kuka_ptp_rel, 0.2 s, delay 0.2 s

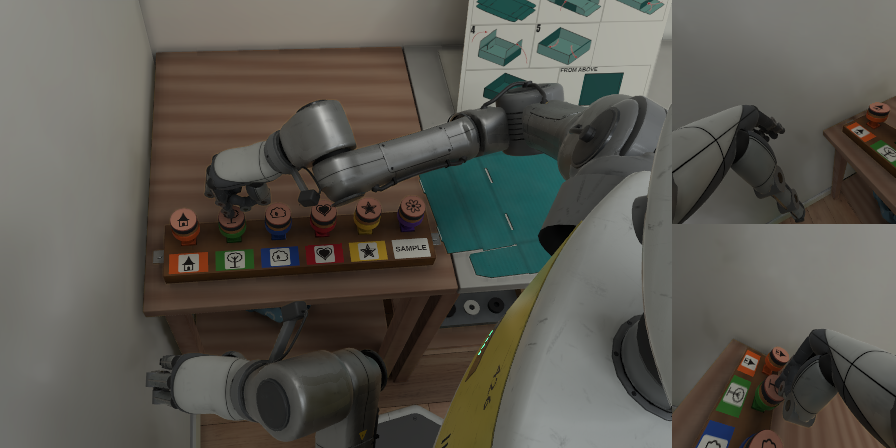R joints 14 48 -41 125 21 -57 37, 544 -194 879, 12 11 -99, 89 43 15, 0, tips 22 48 87, 19 51 134, 6 47 80, -11 43 71. L joints 2 7 -56 134 -34 -105 80, 410 46 926, 19 -29 -94, -86 -51 -2, 104, tips 9 10 133, 25 -112 135, 6 -113 135, -11 -113 131. Torso joints 792. Base. Camera 202 209 1718, 19 -48 -86, -88 -47 7

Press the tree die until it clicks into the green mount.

R: PTP_REL {A1 0.00, A2 -0.17, A3 -0.10, A4 -0.65, A5 0.04, A6 0.46, A7 -0.23}
L: PTP_REL {A1 0.14, A2 -0.06, A3 0.19, A4 -0.11, A5 0.22, A6 -0.04, A7 -0.06}
